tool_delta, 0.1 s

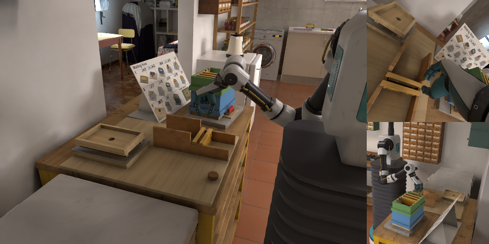R 91 429 1020, 2 100 2, -86 1 51, 20, tips 15 29 124, 23 64 126, 7 65 125, -10 40 66, -21 39 60. Base. Camera 572, 1 42 91, 100 -1 0

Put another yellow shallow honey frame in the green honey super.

R527479527500502484500t500499501i500500500m500500500r500500500l500500500 B500500500
